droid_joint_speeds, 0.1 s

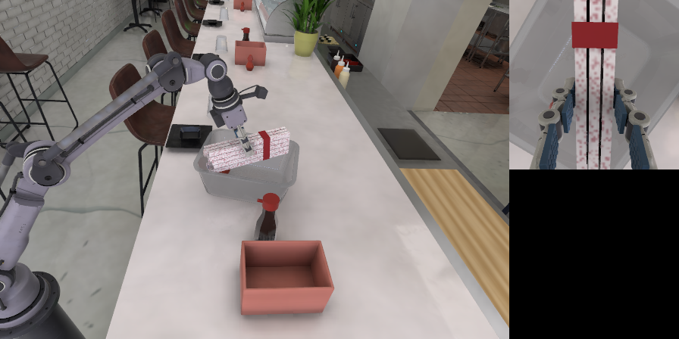R joints 19 37 59 -2 68 8, 585 -213 1216, 34 -15 -93, -44 -90 -1, 37. Camera 100 -630 1670, 61 47 -64, 66 -75 8

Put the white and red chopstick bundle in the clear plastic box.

[0.00, -0.04, 0.48, 0.00, 0.16, -0.01, 0.71]
